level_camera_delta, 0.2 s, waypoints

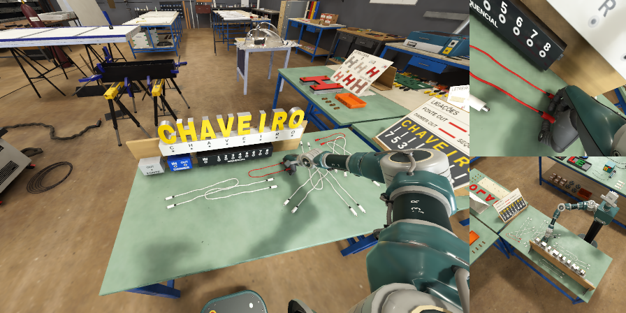R 287 671 546, 0 100 0, -23 0 97, 9, tips 18 29 106, 18 64 107, 6 43 74, -10 41 66, -22 39 60. Base. Head -11 46. Camera 666, 0 72 70, 100 0 0

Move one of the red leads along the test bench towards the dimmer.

R501502500500500500495t500505500i500496501m500500501r500500500l501500500 B500500500 E500500
